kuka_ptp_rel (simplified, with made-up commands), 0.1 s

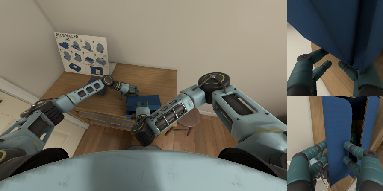R joints 74 10 -115 127 18 -106 -59, 357 6 924, 76 1 -65, -65 -1 -76, 33, tips 19 -25 131, 19 24 131, -19 24 131, -19 -25 131. L joints 46 37 -68 77 108 -52 -76, 497 54 844, 1 -77 -64, -1 64 -77, 15, tips 19 16 131, 19 -16 131, -19 -16 131, -19 15 131. Torso joints 741. Base. Head 0 58. Camera 122 1 1426, 53 0 -85, 0 -100 0

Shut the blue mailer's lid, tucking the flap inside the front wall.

R: PTP_REL {A1 -0.47, A2 -0.22, A3 -0.60, A4 -0.47, A5 -0.55, A6 0.17, A7 0.35}
R: GRIP(32.5)
L: GRIP(14.9)
